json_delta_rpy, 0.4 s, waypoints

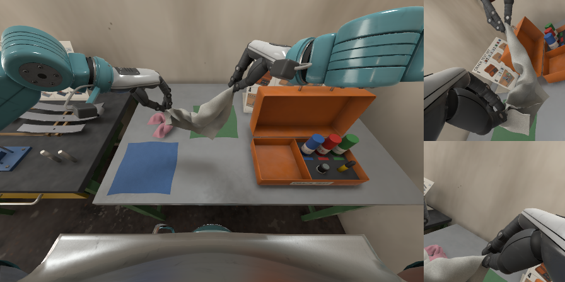R 438 -55 1200, 23 48 -85, 93 16 34, 0, tips 14 39 125, 22 49 125, 4 49 125. L 435 136 1133, 16 -20 -97, -62 74 -26, 0, tips 18 -43 123, 22 -57 125, 4 -53 124. Base. Head 0 54. Camera 126 0 1398, 58 0 -81, 0 -100 0

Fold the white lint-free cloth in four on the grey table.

{"right": {"position": {"x": 0.1, "y": -0.1, "z": 2.0}, "rotation": {"roll": -0.4, "pitch": -0.2, "yaw": -0.1}, "thumb": {"thumb_x": 3.5, "thumb_y": 23.5, "thumb_z": -9.6}, "index": {"index_x": -2.5, "index_y": -15.0, "index_z": -6.7}, "middle": {"middle_x": 0.0, "middle_y": -5.0, "middle_z": -2.8}}, "left": {"position": {"x": -0.4, "y": 0.6, "z": -1.3}, "rotation": {"roll": 0.2, "pitch": 0.0, "yaw": 0.4}, "grip": 0.01, "thumb": {"thumb_x": 0.6, "thumb_y": -20.3, "thumb_z": -9.3}, "index": {"index_x": -2.0, "index_y": 16.7, "index_z": -7.3}, "middle": {"middle_x": 0.4, "middle_y": 6.1, "middle_z": -2.9}}}
